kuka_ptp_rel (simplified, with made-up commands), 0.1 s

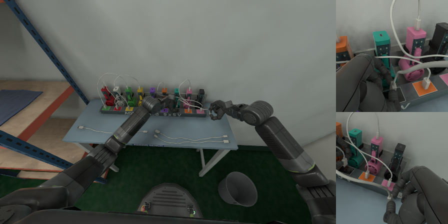R joints 26 46 -22 119 47 -67 47, 479 -197 117, 8 42 -91, 100 0 8, 1, tips 18 35 106, 18 58 108, 7 45 63, -10 43 56, -22 42 50. L joints 38 12 -39 88 28 -55 52, 574 -25 63, 7 -60 -80, -100 0 -9, 3, tips 18 -34 106, 19 -60 108, 6 -45 63, -10 -43 56, -22 -42 51. Torso joints 292. Base. Camera 91 3 579, 65 4 -76, 5 -100 0

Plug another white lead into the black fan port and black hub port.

R: GRIP(0.0)
L: PTP_REL {A1 0.11, A2 0.69, A3 -1.34, A4 -0.19, A5 -0.69, A6 1.33, A7 1.93}
L: GRIP(0.0)
